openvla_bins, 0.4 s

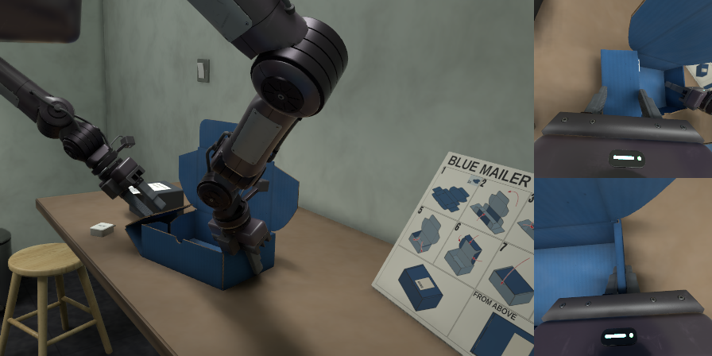R -27 176 1012, 27 78 57, 78 17 -60, 9. L -257 69 1136, 67 71 24, 60 -33 -72, 56. Base. Camera 427, 4 -97 -23

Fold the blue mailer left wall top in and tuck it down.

127 127 127 128 128 128 18 153 135 111 141 119 145 130 128 128 128
